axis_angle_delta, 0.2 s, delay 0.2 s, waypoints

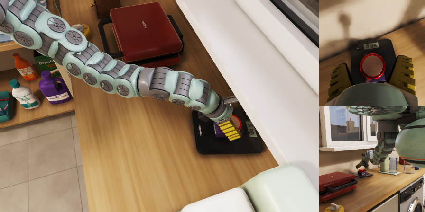R 764 -309 93, 69 -21 -69, -28 -96 0, 82. Camera 429 -544 667, 20 51 -84, 95 -31 3

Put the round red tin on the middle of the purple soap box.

position: -2.9 0.9 1.9; rotation: 0.32 -0.22 0.92 1.0; gripper: 8.7
